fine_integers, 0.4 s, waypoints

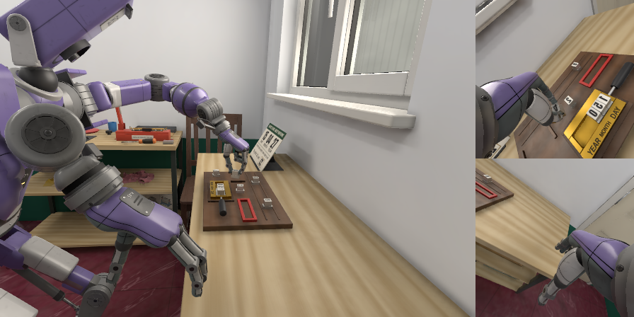R 440 -310 108, 0 0 -100, 100 0 0, 96, tips 15 -12 123, 21 106 124, 4 106 125, -13 107 122. L 579 214 86, 0 0 -100, -94 34 0, 7, tips 15 -31 124, 15 -63 125, 7 -44 65, -10 -42 58. Camera 528 -614 372, 7 96 -28, 100 -6 4
43964,-30982,10760,-22182,-22195,25,9600,1496,-1204,12306,2111,10565,12424,396,10633,12532,-1254,10669,12162,57912,21366,8642,18071,-25689,-19,721,1528,-3120,12409,1545,-6323,12504,691,-4359,6512,-989,-4174,5816

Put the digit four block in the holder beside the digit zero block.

43966,-30987,10766,-22184,-22194,33,9600,1492,-1200,12307,2112,10562,12425,393,10631,12533,-1256,10666,12164,56746,20882,8632,9132,-30056,-47,0,1591,-3697,12263,1621,-5736,12351,684,-4359,6501,-987,-4178,5808
